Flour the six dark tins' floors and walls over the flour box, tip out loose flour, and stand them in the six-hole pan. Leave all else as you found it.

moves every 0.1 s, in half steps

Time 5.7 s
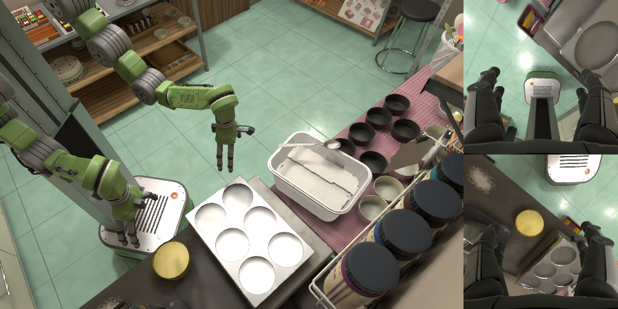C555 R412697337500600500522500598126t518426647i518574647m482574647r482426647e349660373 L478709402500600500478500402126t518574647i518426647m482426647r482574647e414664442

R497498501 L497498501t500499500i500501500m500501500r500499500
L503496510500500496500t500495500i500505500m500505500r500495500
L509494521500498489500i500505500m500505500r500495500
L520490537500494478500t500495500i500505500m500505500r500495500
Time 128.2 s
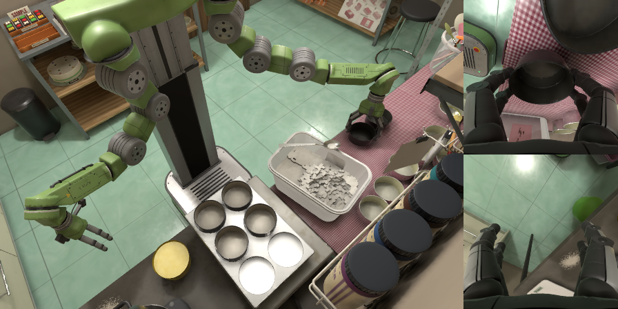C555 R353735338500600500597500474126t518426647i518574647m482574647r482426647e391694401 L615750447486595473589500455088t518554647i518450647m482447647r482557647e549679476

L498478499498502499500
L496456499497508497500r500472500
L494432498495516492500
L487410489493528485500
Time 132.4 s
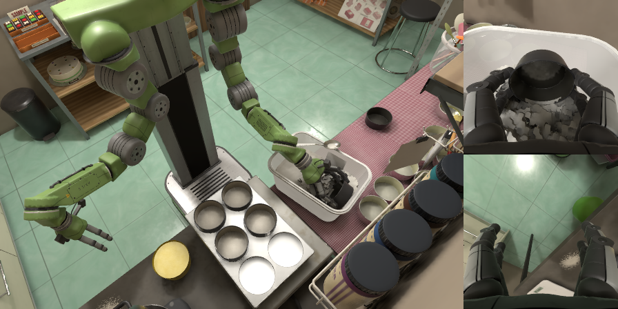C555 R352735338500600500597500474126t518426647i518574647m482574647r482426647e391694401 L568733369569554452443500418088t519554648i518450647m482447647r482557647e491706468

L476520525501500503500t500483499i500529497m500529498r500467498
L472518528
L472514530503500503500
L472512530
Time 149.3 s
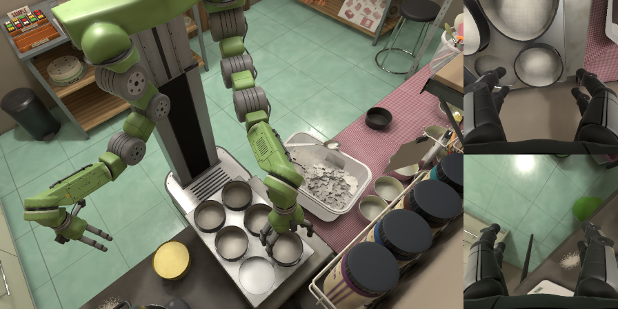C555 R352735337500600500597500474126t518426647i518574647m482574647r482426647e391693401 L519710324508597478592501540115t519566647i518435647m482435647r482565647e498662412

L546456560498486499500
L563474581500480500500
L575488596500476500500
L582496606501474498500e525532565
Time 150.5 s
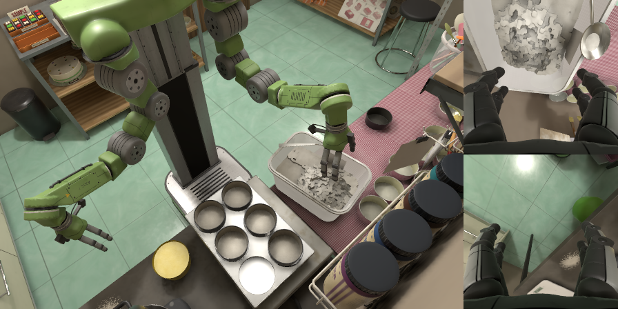C555 R353735338500600500597500474126t518426647i518574647m482574647r482426647e391693401 L570706386521596483557502582117t519566647i518434647m482433647r482566647e511678449

L584510606501474498500
L584514606503474499500
L584518606501472498500
L584522606501472498500
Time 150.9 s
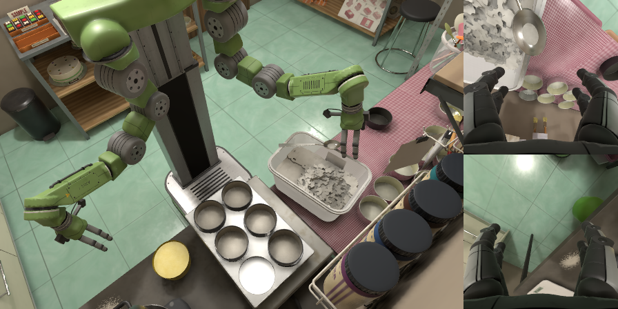C555 R353735338500600500597500474126t518426647i518574647m482574647r482426647e391693401 L588709409525596488539502592117t519566647i518434647m482433647r482566647e516681458

L582524606501472498500
Re500502500 L581526603501474496500e529506532
L581530603501474496500e530506528
L581532603501472496500e534506530
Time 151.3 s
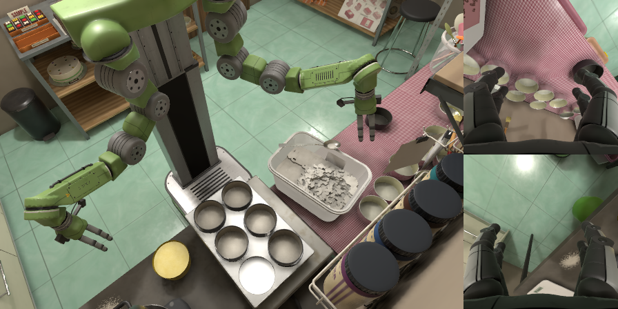C555 R353735338500600500597500474126t518426647i518574647m482574647r482426647e391693401 L606715431528596494521501598117t519566647i518434647m482433647r482566647e523683465

L581536603501472498500
L580536600499474497500
L580538600500474496500
L579538598501474496500
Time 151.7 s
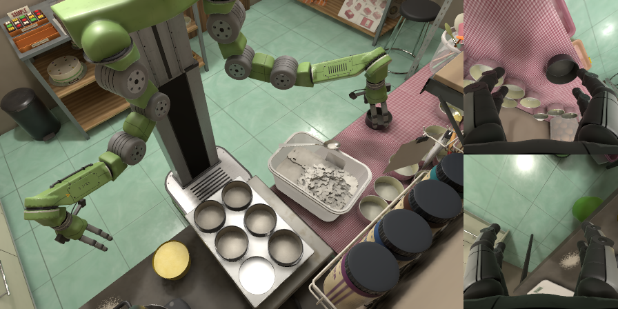C555 R353735338500600500597500474126t518426647i518574647m482574647r482426647e391693401 L624724452530596499501501600117t519566647i518434647m482433647r482566647e532684471

L570534588501476496500
L558530573501480496500
L542522552501484496500
L528512534501490496500
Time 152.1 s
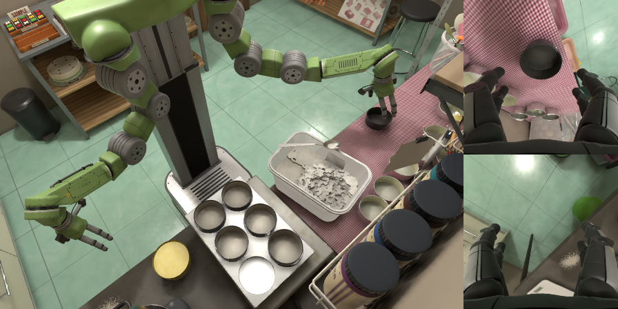C555 R353735338500600500597500474126t518426647i518574647m482574647r482426647e391693401 L635730466530595504487500599117t519566647i518434647m482433647r482566647e541682476

L511504515501496498500
hold
hold
hold
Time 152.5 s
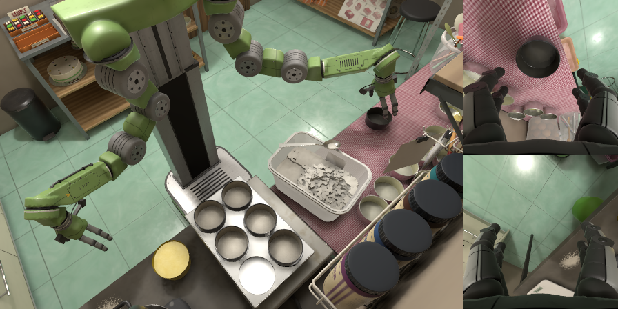C555 R353735338500600500597500474126t518426647i518574647m482574647r482426647e391693401 L636730467531595504486500599117t519566647i518434647m482433647r482566647e542682476

hold
L498500499
hold
L498500499
L498498499
hold
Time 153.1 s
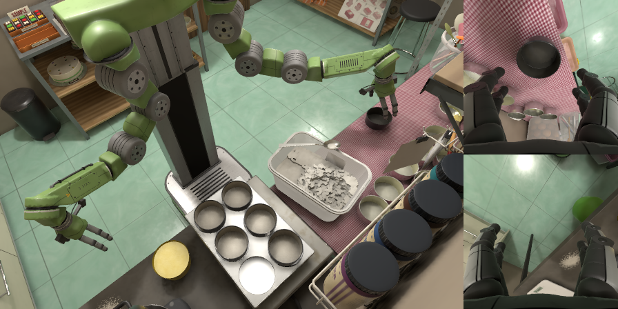C555 R353735338500600500597500474126t518426647i518574647m482574647r482426647e391693401 L636730467531595504486500599117t519566647i518434647m482433647r482566647e542682476

hold
L500508500
L501518498
L503534497
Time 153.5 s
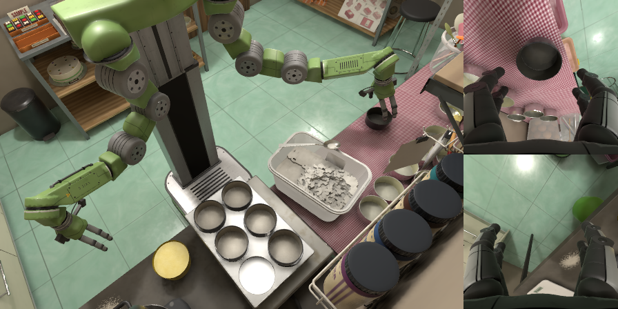C555 R353735338500600500597500474126t518426647i518574647m482574647r482426647e391693401 L637733467531595504486500599117t519566647i518434647m482433647r482566647e542682476

L505544498
L503552499
L500552500
L498546499
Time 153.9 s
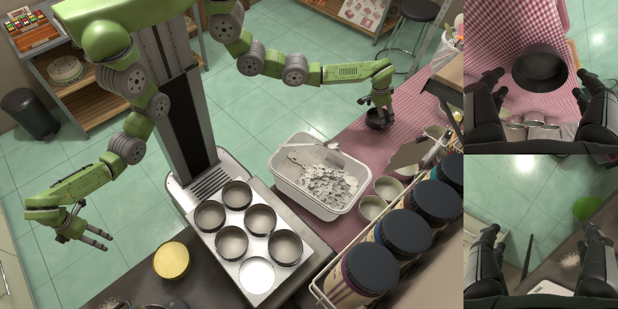C555 R353735338500600500597500474126t518426647i518574647m482574647r482426647e391693401 L637745466530595504486500599117t519566647i518434647m482433647r482566647e542685476

L498536499t500496500i500503500m500502500r500497500
L497522501t500490500i500509500m500508500r500492500
L499512502t500488500i500512500m500512500r500488500
Li500512500m500511500r500488500
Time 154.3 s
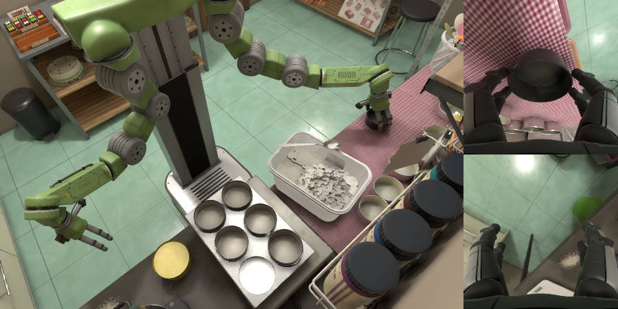C555 R353735338500600500597500474126t518426647i518574647m482574647r482426647e391693401 L637749466531595504486500599097t519556647i518443647m482442647r482558647e542687476

Lt500495500i500511500m500511500r500489500
L497498501t500496500i500505500m500499500r500501500
Lt500503500i500502500m500502500r500497500
Lt500500501i500511501m500512501r500486501
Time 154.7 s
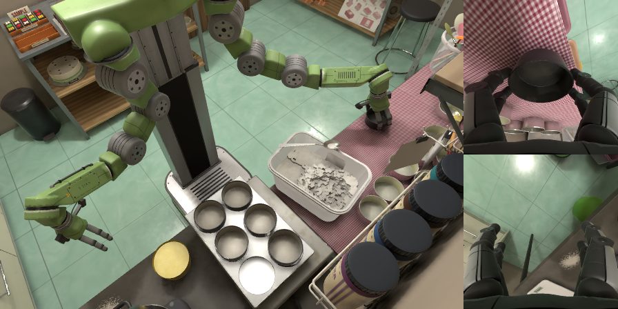C555 R353735338500600500597500474126t518426647i518574647m482574647r482426647e391693401 L637749466531595504486500599092t519555647i518447646m482443646r482558646e542687476

Lt500492501i500521500m500523500r500475500
L500496500t500486501i500527499m500528500r500470500
L500490500
L497480501498502499500m500524500
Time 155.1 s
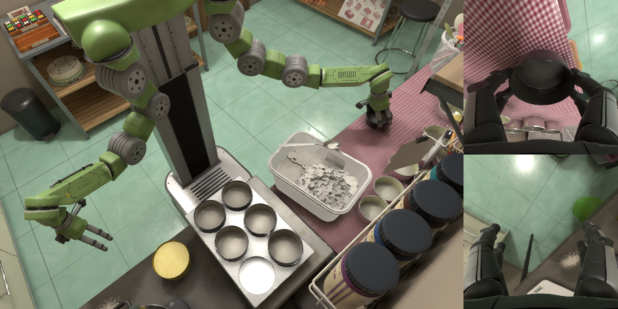C555 R353735338500600500597500474126t518426647i518574647m482574647r482426647e391693401 L637748466531595504487500599088t519554647i518450647m482447647r482557646e542686476

L496458500499510497500
L494438498498522495500
L489416494495542490500
L483404487495558485500
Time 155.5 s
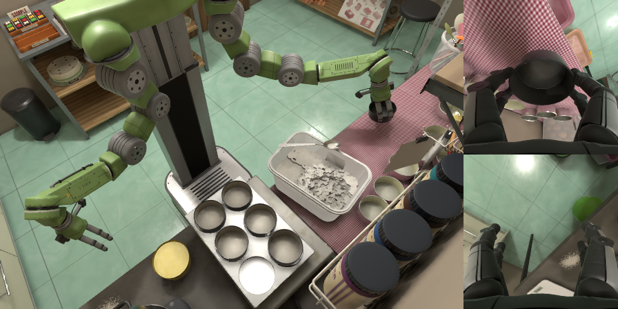C555 R353735338500600500597500474126t518426647i518574647m482574647r482426647e391693401 L636734465536593494509503600088t519554647i518450647m482447647r482556646e539687478

L478398479496572482500
L472398472498582478500
L465402463501586475500
L458408452502588473500
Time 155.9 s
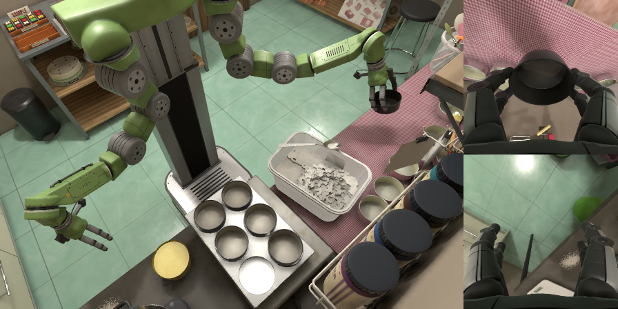C555 R353735338500600500597500474126t518426647i518574647m482574647r482426647e391693401 L630713457541586470564496577088t519554647i518450647m482447647r482556646e533686481

L451418443504586472500
L445426435507584469500e487500495
L441436429510582467500
L437444423513582466500
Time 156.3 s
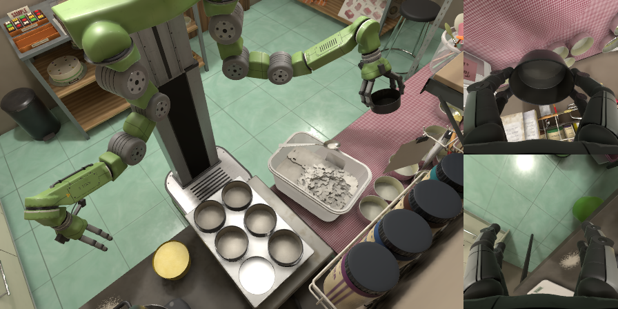C555 R353735338500600500597500474126t518426647i518574647m482574647r482426647e391693401 L620699445537580453591477533088t519554647i518450647m482447647r482556646e529686481

L434454420518582464500
L433464417520580463500
L430476414521578461500
L428484413522574459500
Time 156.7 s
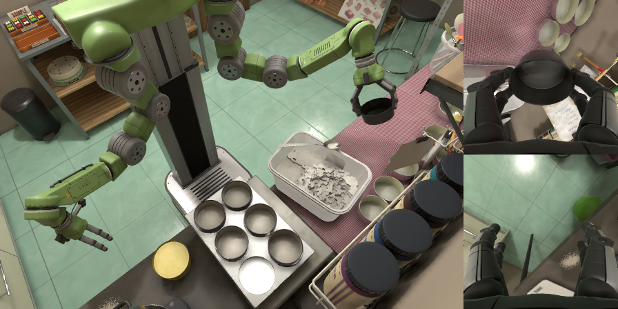C555 R353735338500600500597500474126t518426647i518574647m482574647r482426647e391693401 L603691424529579445579448468088t519554647i518450647m482447647r482556646e525685475

L428494413527572457500
L428500413529570456500
L428508413530570454500
L428516413533566452500
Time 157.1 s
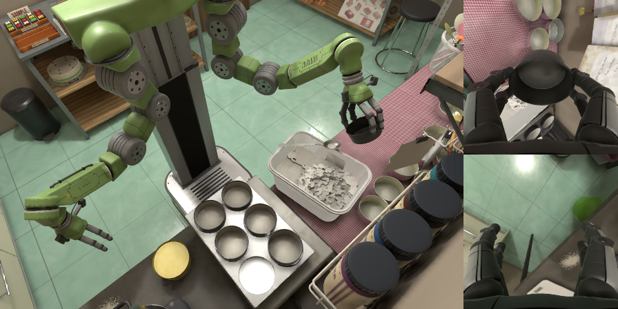C555 R353735338500600500597500474126t518426647i518574647m482574647r482426647e391693401 L588692405528581449531442425088t519554647i518450647m482447647r482556646e517687468

L427522415536564449500
L427526415537562448500
L429532416539558446500
L432534419539554446500
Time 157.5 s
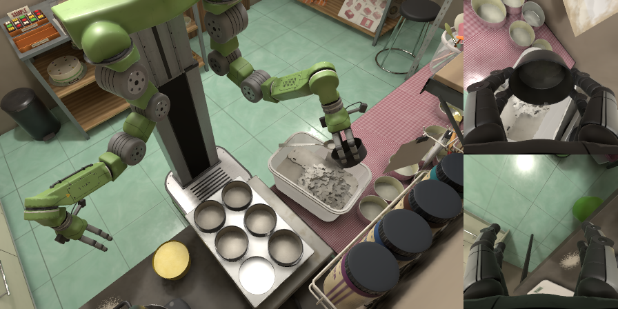C555 R353735338500600500597500474126t518426647i518574647m482574647r482426647e391693401 L573699387540581458474466410088t519554647i518450647m482447647r482556646e506689462

L437534427537548452500
L446530439533538459500
L462522458522526470500
L476514474514518480500
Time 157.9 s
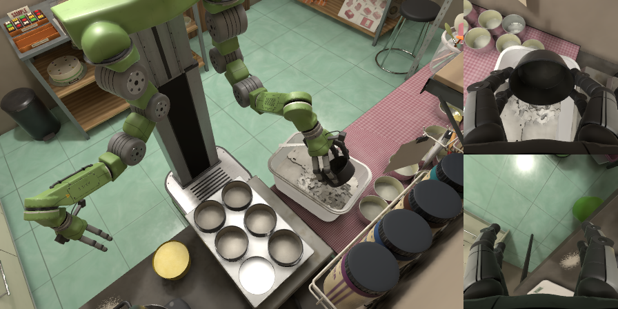C555 R353735337500600500597500474126t518426647i518574647m482574647r482426647e391693401 L563704375552577463446497416088t519554647i518450647m482447647r482556646e498692458

Re500498500 L489506489506510489500e494510493
Re500496500 Le500508496
hold
hold
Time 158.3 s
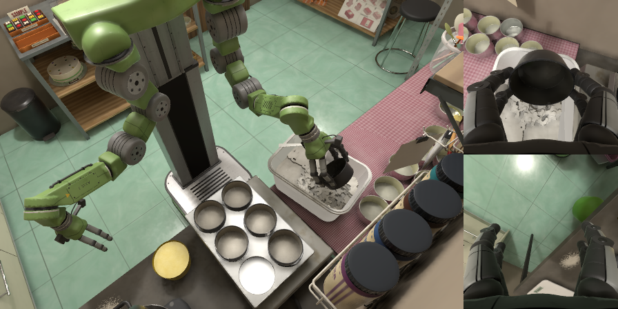C555 R353735338500600500597500474126t518426647i518574647m482574647r482426647e391693401 L562705374553576463443500418088t519554647i518450647m482447647r482556646e497693457

L499498502
hold
L500498504
hold
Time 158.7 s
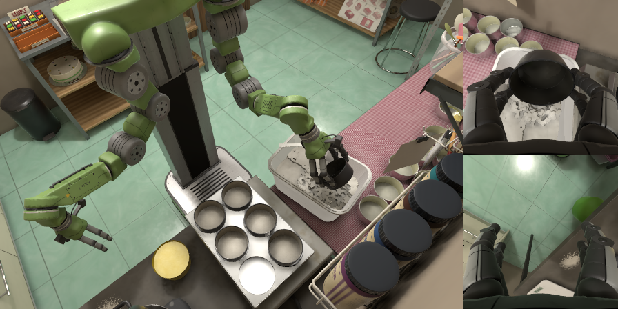C555 R353735338500600500597500474126t518426647i518574647m482574647r482426647e391693401 L562705374553576463443499418088t519554647i518450647m482447647r482556646e497693457

hold
hold
L507520498496500492500
L514544490491500484500
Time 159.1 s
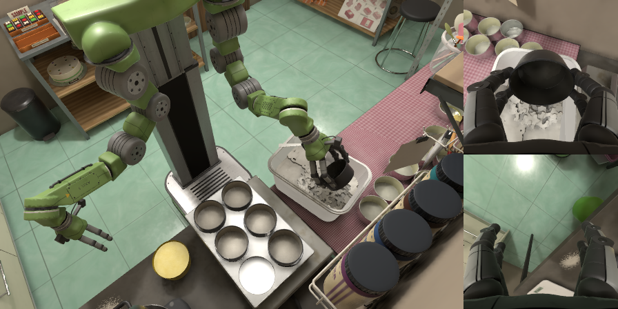C555 R353735338500600500597500474126t518426647i518574647m482574647r482426647e391693401 L563708374556574462443500418088t519554647i518450647m482447647r482556646e496694458

L523570485485500477500
L528586483481500471500
L523588485482500474500
L515580489486500480500
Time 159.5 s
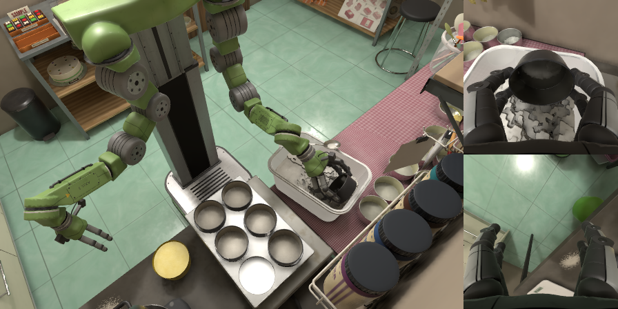C555 R353735338500600500597500474126t518426647i518574647m482574647r482426647e391693401 L568723370567560455444501417088t519554647i518450647m482447647r482556646e493705464

L506568496492502488500
L499554504
L489538513498500499500
L480526520
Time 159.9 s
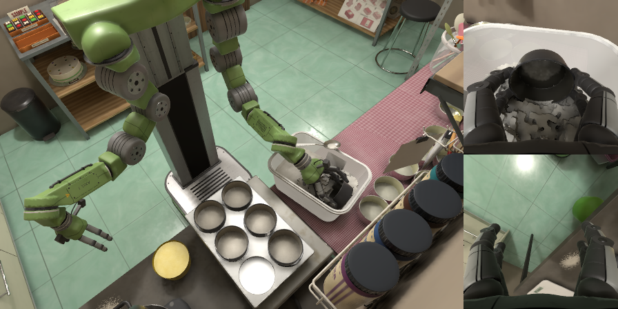C555 R352735338500600500597500474126t518426647i518574647m482574647r482426647e391693401 L568734370569554453443500418088t519554647i518450647m482447647r482556646e491709468

L475518527501500503500t499483500i500529497m500529498r500467498
L472516530
L472514530503500503500
L472510530
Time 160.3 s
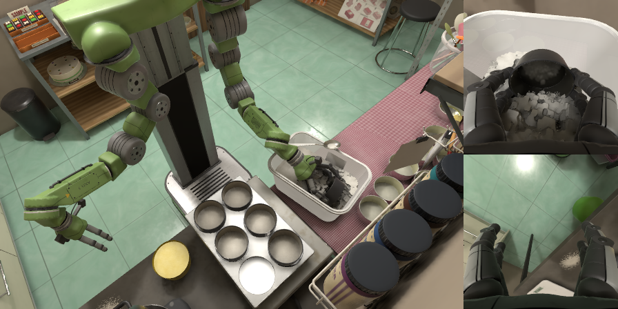C555 R353735338500600500597500474126t518426647i518574647m482574647r482426647e391693401 L562735375569554452443500418088t519554647i518450647m482447647r482556646e487710474

L474506529
L476500525502500505500
L481494523505498508500
L487486519510498514500
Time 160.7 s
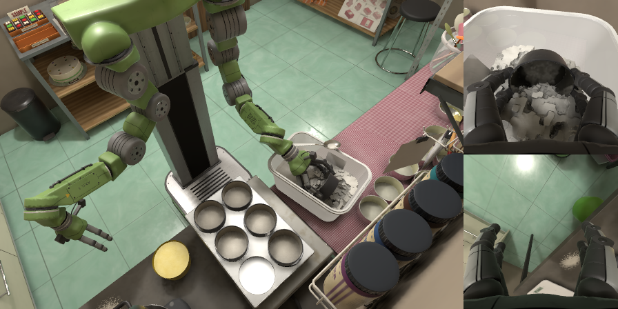C555 R353735338500600500597500474126t518426647i518574647m482574647r482426647e391693401 L558734379568557454444500417088t519554647i518450647m482447647r482556646e485710478

L496474509517500523500
L504466501524500533500
L508460495526500538500
L509454493523498541500
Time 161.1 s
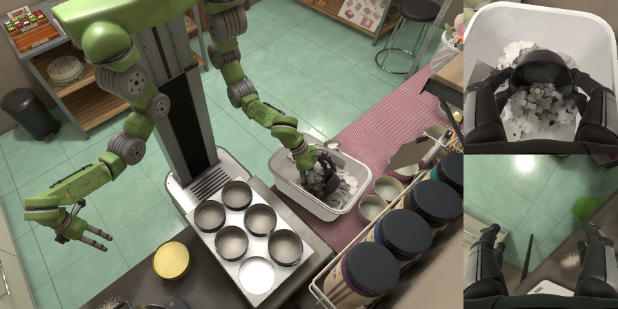C555 R353735337500600500597500474126t518426647i518574647m482574647r482426647e391693401 L558728379552578465443500418088t519554647i518450647m482447647r482556646e491703468

L509446493511488540500
L511438493495472541500
L513430494472450541500
L512424496453432540500
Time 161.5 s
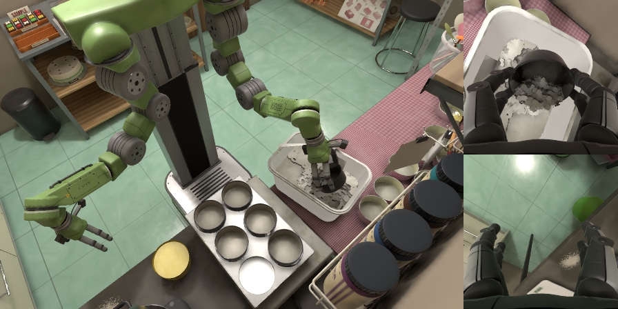C555 R353735337500600500597500474126t518426647i518574647m482574647r482426647e391693401 L560714377535587467470477407088t519554647i518450647m482447647r482556646e500694456

L511436498456436533500
L509452499466452523500
L504476500481474512500
hold
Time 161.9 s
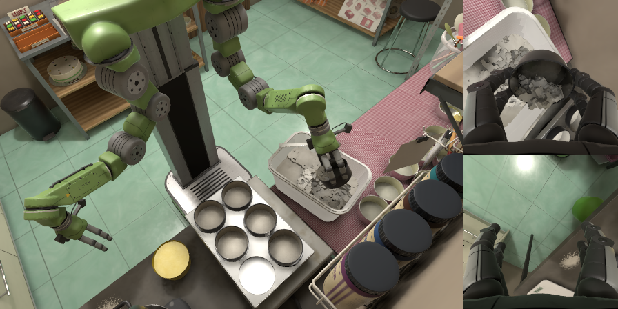C555 R353735338500600500597500474126t518426647i518574647m482574647r482426647e391693401 L562706376533585459503455411088t519554647i518450647m482447647r482556646e503693456

hold
hold
hold
hold
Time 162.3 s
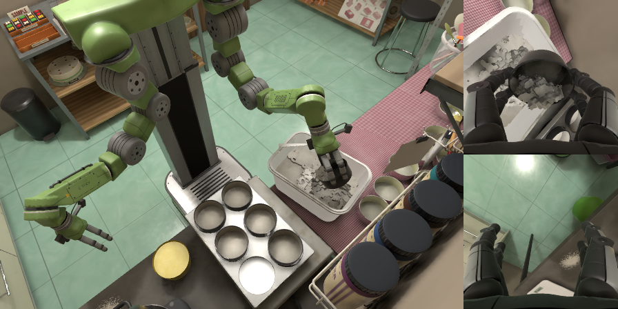C555 R353735338500600500597500474126t518426647i518574647m482574647r482426647e391693401 L562706376534585459503455411088t519554647i518450647m482447647r482556646e503693456

hold
hold
hold
hold
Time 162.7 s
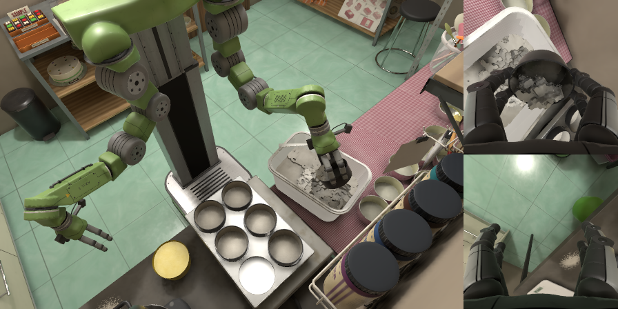C555 R353735338500600500597500474126t518426647i518574647m482574647r482426647e391693401 L562706376534585459503455411088t519554647i518450647m482447647r482556646e503693456

L505498504487480501500
L509500505470456501500
L512504509450432503500
L515504510435416501500
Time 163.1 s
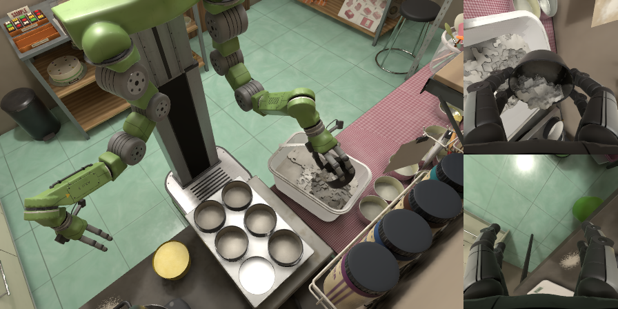C555 R353735338500600500597500474126t518426647i518574647m482574647r482426647e391693401 L565706377549573453534434433088t519554647i518450647m482447647r482556646e499699460

L518504509428412499500
L519504505426414498500
L515502501427422513500
L511498500430430534500
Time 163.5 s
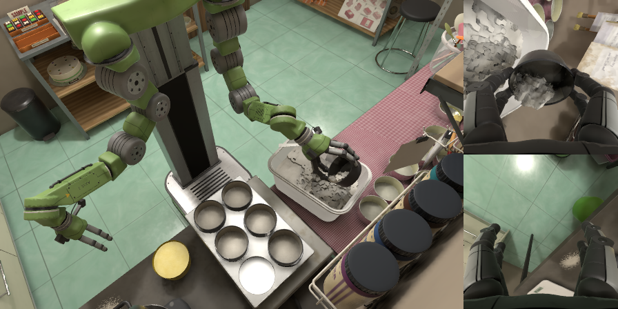C555 R353735338500600500597500474126t518426647i518574647m482574647r482426647e391693401 L569706377573553458560420503088t519554647i518450647m482447647r482556646e492708465

L510496497437436560500
L506494496443440579500
L502490494454438583500
L501490492464430580500
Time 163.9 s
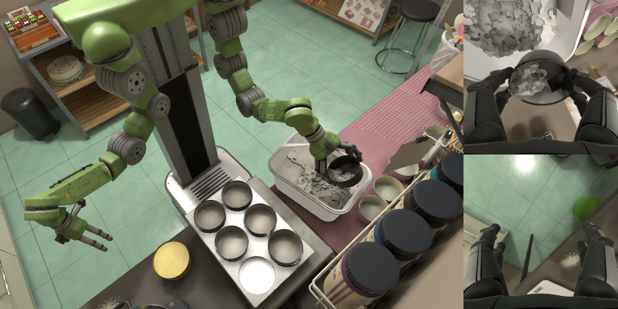C555 R353735338500600500597500474126t518426647i518574647m482574647r482426647e391693401 L569706376556575465575472559088t519554647i518450647m482447647r482556646e500703455

L499488491461416564500
L498486495460404545500
L493488495456402531500
L493484495452404519500
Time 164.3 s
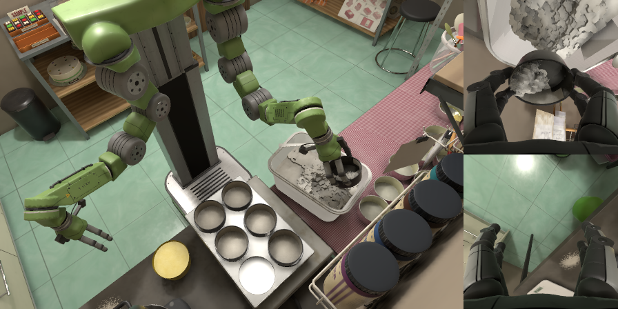C555 R353735337500600500597500474126t518426647i518574647m482574647r482426647e391693401 L568704374550583476520515597088t519554647i518450647m482447647r482556646e505696445

L494486500443424493500
L493488502432446464500
L492490504427466443500e425580592
L490486503432480430500
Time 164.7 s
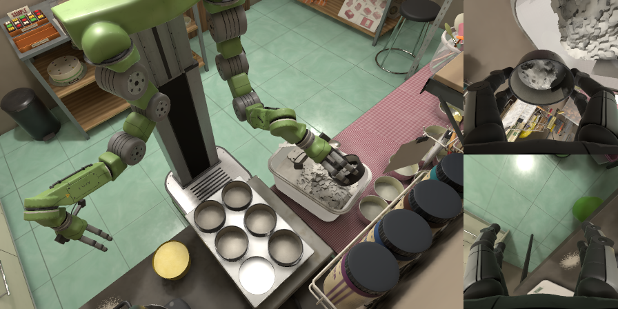C555 R352735338500600500597500474126t518426647i518574647m482574647r482426647e391693401 L568701374579550466497559580088t519554647i518450647m482447647r482556646e496707454

L489482500468496420500
L491480495510506410500
L495470490548506407500
L495464490572500411500
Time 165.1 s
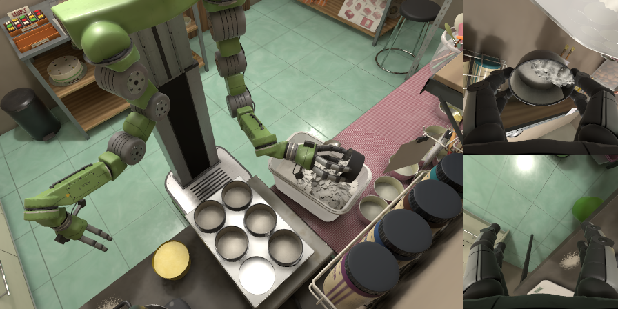C555 R353735337500600500597500474126t518426647i518574647m482574647r482426647e391693401 L567694372594498465534537586088t519554647i518450647m482447647r482556646e488715466

L498474495587496428500
L501496503599492445500
L504518506608490462500
L507538505612488474500
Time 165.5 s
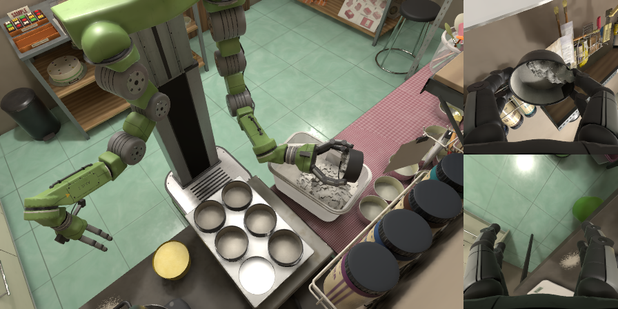C555 R353735338500600500597500474126t518426647i518574647m482574647r482426647e391693401 L567694372593490463529456585088t519554647i518450647m482447647r482556646e487715467

L505548504613490483500
L505552504616494488500
L503544503618504488500
L501532503618514487500
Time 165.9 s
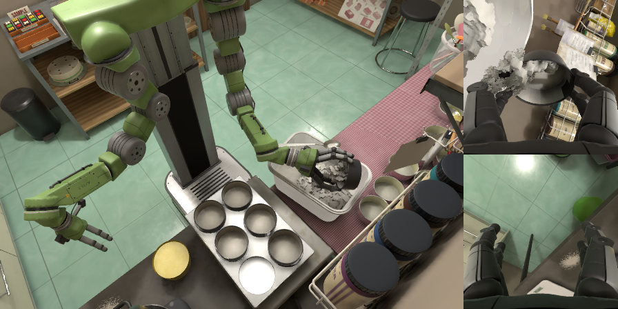C555 R353735337500600500597500474126t518426647i518574647m482574647r482426647e391693401 L568705372593511465520404522088t519554647i518450647m482447647r482556646e488713467

L499516502616522486500
L499506502615526483500
L500502500613528483500e508480484
L498500499614530481500
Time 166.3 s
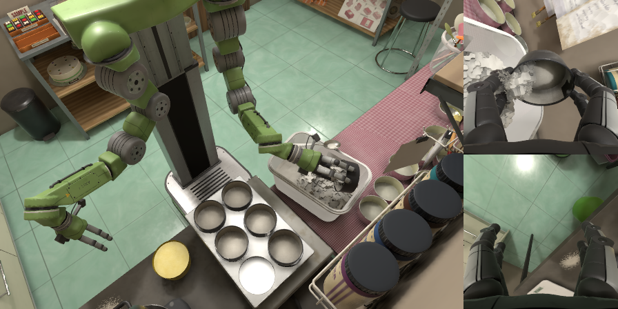C555 R353735338500600500597500474126t518426647i518574647m482574647r482426647e391693401 L568708371589530465504420440088t519554647i518450647m482447647r482556646e489709465

L499500497615530479500
L499498497614530476500
L498498499612530476500
L496498499612530476500
